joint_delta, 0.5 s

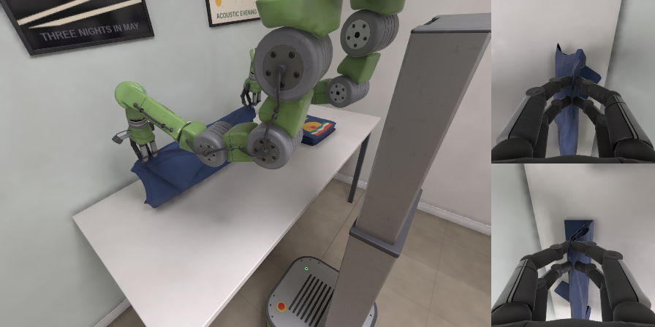R joints 12 12 51 54 141 123 -53, 638 -300 266, 30 0 -95, -95 1 -30, 0, tips 18 -8 144, 18 4 142, -18 8 143, -18 -8 144. L joints 12 13 51 53 141 123 -54, 641 301 267, 30 0 -95, 95 0 30, 0, tips 19 7 147, 18 -8 148, -18 -8 147, -18 7 147. Torso joints 824. Base. Camera -136 570 694, 57 -59 -57, -75 -65 -8

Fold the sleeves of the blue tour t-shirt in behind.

R499515497495504496503500t500528482i500464473m500460471r500540470 L499516496495505495504500t500463473i500549458m500549459r500453459
